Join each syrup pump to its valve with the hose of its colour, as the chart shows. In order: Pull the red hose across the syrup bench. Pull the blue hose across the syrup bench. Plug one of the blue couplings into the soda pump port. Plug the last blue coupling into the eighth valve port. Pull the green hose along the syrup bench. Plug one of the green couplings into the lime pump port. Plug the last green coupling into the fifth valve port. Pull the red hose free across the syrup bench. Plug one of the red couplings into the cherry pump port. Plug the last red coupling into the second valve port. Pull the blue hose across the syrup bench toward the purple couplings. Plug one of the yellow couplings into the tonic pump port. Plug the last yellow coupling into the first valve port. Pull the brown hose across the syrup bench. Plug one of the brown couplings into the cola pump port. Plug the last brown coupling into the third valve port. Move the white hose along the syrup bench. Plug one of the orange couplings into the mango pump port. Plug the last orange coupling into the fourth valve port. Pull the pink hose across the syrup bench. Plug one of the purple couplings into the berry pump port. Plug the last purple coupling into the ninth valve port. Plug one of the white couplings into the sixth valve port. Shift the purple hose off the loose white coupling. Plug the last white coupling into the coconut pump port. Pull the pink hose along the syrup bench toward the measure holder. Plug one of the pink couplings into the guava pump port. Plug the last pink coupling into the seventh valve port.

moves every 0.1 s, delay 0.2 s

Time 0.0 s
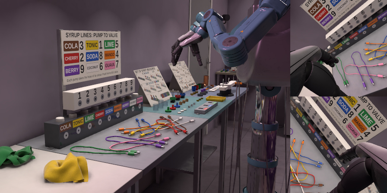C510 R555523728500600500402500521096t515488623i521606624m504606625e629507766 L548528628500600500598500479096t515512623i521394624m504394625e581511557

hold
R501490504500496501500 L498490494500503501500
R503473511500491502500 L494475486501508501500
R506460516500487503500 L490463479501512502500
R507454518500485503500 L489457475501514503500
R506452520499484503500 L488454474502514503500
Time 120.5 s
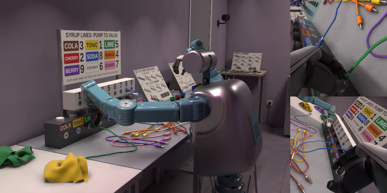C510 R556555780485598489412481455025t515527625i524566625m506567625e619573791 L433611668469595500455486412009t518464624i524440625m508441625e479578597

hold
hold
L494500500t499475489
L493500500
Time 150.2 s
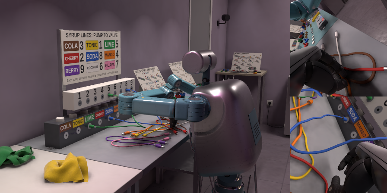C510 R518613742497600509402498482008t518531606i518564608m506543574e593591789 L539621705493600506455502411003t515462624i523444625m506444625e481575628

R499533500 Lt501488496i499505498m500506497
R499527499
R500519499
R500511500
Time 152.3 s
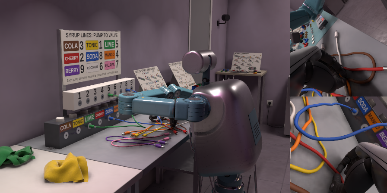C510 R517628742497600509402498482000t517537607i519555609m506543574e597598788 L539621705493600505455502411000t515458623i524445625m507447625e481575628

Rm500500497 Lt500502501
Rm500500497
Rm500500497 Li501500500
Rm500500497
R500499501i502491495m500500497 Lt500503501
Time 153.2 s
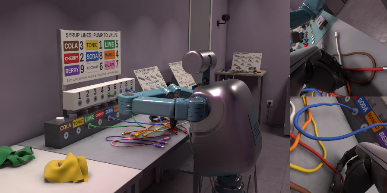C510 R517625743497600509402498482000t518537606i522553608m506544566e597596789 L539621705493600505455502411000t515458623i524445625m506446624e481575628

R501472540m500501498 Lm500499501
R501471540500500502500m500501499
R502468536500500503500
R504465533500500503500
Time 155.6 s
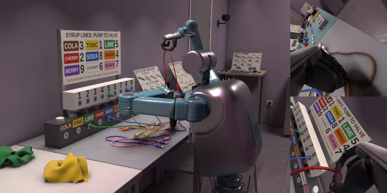C510 R533516773468594512406470483000t518537606i522553608m506545563e595543782 L539621705493600505455502411000t514458623i524444625m506446625e481575628

hold
hold
hold
hold
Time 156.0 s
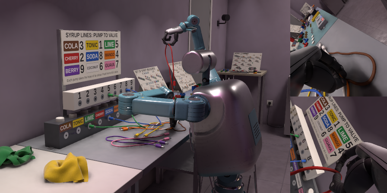C510 R534512773466593513407469483000t518537606i522553608m506545563e595541781 L539621705493600505455502411000t514458623i524444625m506446625e480575628

hold
hold
hold
hold
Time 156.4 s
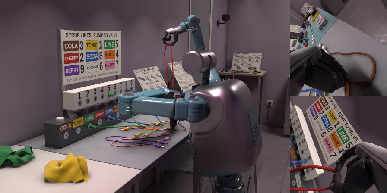C510 R534512773466593513407469483000t518537606i522553608m506545563e595541781 L539621705493600505455502411000t514458623i524444625m506446625e481575628

hold
hold
hold
hold
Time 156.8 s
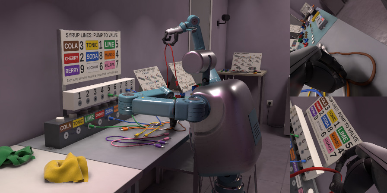C510 R534512773466593513407469483000t518537606i522553608m506545563e595541781 L539621705493600505455502411000t514458623i524444625m506446625e481575628

hold
hold
hold
hold
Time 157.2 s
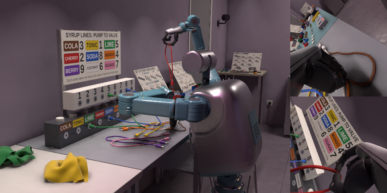C510 R534512773466593513407469483000t518537606i522553608m506545563e595541781 L539621705493600505455502411000t514458623i524444625m506446625e481575628

hold
hold
hold
hold
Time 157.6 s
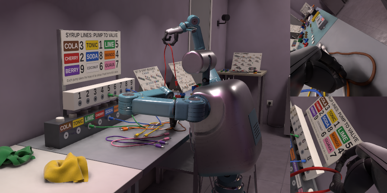C510 R534512773466593513407469483000t518537606i522553608m506545563e595541781 L539621705493600505455502411000t514458623i524444625m506446625e481575628

hold
hold
hold
hold
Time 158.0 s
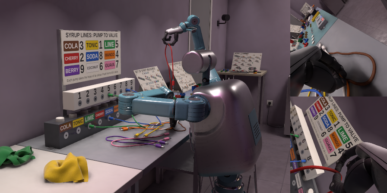C510 R534512773466593513407469483000t518537606i522553608m506545563e595541781 L539621705493600505455502411000t514458623i524444625m506446625e481575628

hold
hold
hold
hold
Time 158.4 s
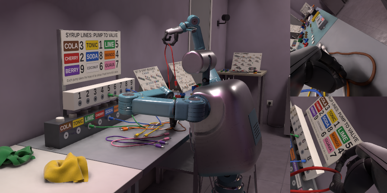C510 R534512773466593513407469483000t518537606i522553608m506545563e595541781 L539621705493600505455502411000t514458623i524444625m506446625e481575628

hold
hold
hold
hold
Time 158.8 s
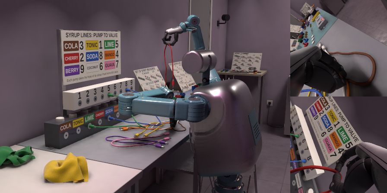C510 R534512773466593513407469483000t518537606i522553608m506545563e595541781 L539621705493600505455502411000t514458623i524444625m506446625e481575628

hold
hold
hold
hold
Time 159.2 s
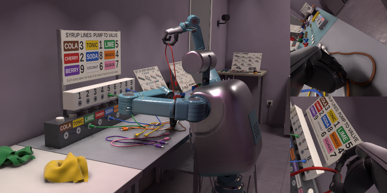C510 R534512773466593513407469483000t518537606i522553608m506545563e595541781 L539621705493600505455502411000t514458623i524444625m506446625e481575628

hold
hold
hold
hold
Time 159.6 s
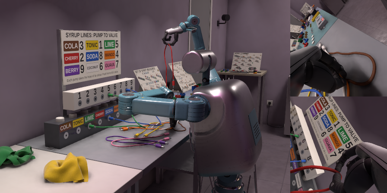C510 R534512773466593513407469483000t518537606i522553608m506545563e595541781 L539621705493600505455502411000t514458623i524444625m506446625e481575628

hold
hold
hold
hold
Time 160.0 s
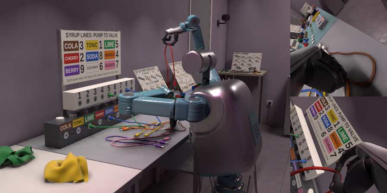C510 R534512773466593513407469483000t518537606i522553608m506545563e595541781 L539621705493600505455502411000t514458623i524444625m506446625e481575628

hold
hold
hold
hold
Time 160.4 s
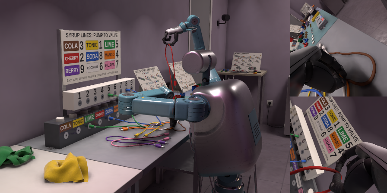C510 R534512773466593513407469483000t518537606i522553608m506545563e595541781 L539621705493600505455502411000t514458623i524444625m506446625e481575628

hold
hold
hold
hold
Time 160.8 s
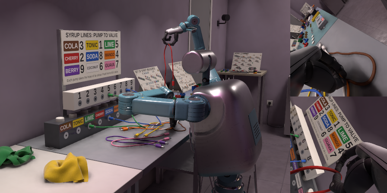C510 R534512773466593513407469483000t518537606i522553608m506545563e595541781 L539621705493600505455502411000t514458623i524444625m506446625e481575628

hold
L493486494501497499500
L486471488501494498500t501505501i500498500m500497500
L478464481501493498500t501510501i500493500m500491500
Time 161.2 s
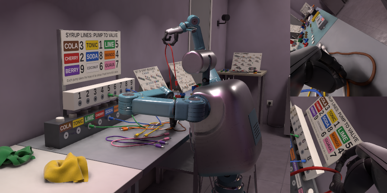C510 R534512773466593513407469483000t518537606i522553608m506545563e595541781 L539621704494600505456502410000t514458623i524444625m506446625e480574626

L472464475501493498500t500512500i500491500m500489500
L468465472501493498500t500510500i500492500m500490500
L466468471501493498500e502489451
L466470470501493498500i500498500e505491450
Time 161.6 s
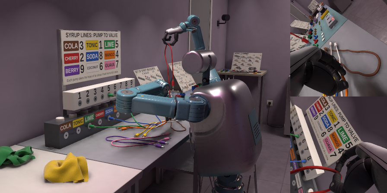C510 R534512773466593513407469483000t518537606i522553608m506545563e595541781 L528606696496600507465505406017t515469624i524436625m506437625e479568609

L466471469501493498500
L465473467501493498500
L465474466501492498500
L465475465501492498500
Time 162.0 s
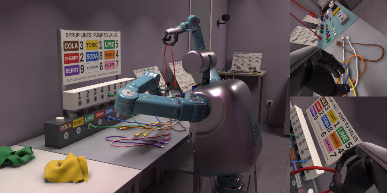C510 R534512773466593513407469483000t518537606i522553608m506545563e595541781 L514593682498600509475508403025t515473624i524433625m506433625e482566588

L466476465501493499500
L467477463501493499500
L468477462501492498500
L470478460502492498500e520501468
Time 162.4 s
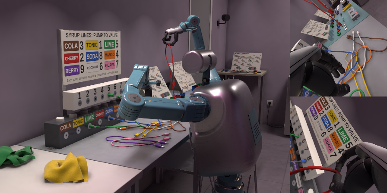C510 R534512773466593513407469483000t518537606i522553608m506545563e595541781 L500582667499599512486511402025t515473624i524433625m506433625e489568572

L471478459502492499500e520499472
L474478457501492499500
L477478456501492498500
L479478455502493498500
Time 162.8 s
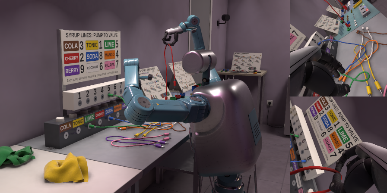C510 R534512773466593513407469483000t518537606i522553608m506545563e595541781 L487573650500599515498515401025t515473624i524433625m506433625e497568560

L481477454502493499500
L483476454501493499500
L484475455501494499500
L484476461501495499500
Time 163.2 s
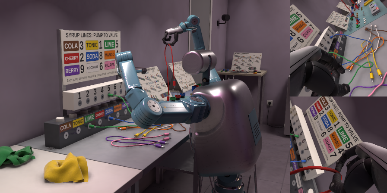C510 R534512773466593513407469483000t518537606i522553608m506545563e595541781 L479563630501598518509518402025t515473624i524433625m506433625e504569553

L484480469500496500500
L490488483
L496496495
hold
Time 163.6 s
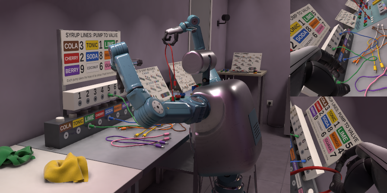C510 R534512773466593513407469483000t518537606i522553608m506545563e595541781 L472554615501598520516520403025t515473624i524433625m506433625e504568553

hold
L500500500
hold
hold
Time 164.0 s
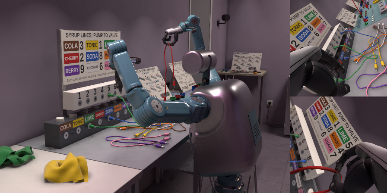C510 R534512773466593513407469483000t518537606i522553608m506545563e595541781 L472553614501598519516519403025t515473624i524433625m506433625e504567553

hold
hold
hold
hold
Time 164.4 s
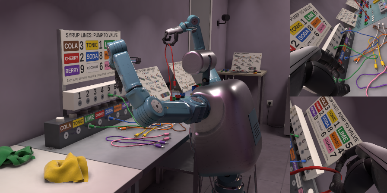C510 R534512773466593513407469483000t518537606i522553608m506545563e595541781 L472553614500598519516519403025t515473624i524433625m506433625e504567553

hold
hold
hold
hold
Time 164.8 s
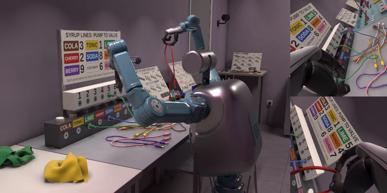C510 R534512773466593513407469483000t518537606i522553608m506545563e595541781 L472553614500598519516519403025t515473624i524433625m506433625e504567553

hold
hold
hold
hold
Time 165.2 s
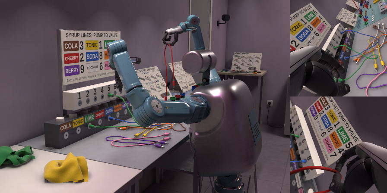C510 R534512773466593513407469483000t518537606i522553608m506545563e595541781 L472553614500598519516519403025t515473624i524433625m506433625e504567553

hold
hold
hold
hold
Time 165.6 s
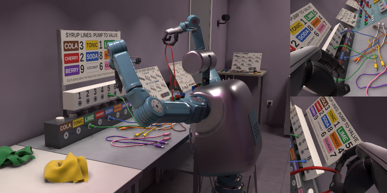C510 R534512773466593513407469483000t518537606i522553608m506545563e595541781 L472553614500598519516519403025t515473624i524433625m506433625e504567553

hold
hold
hold
hold
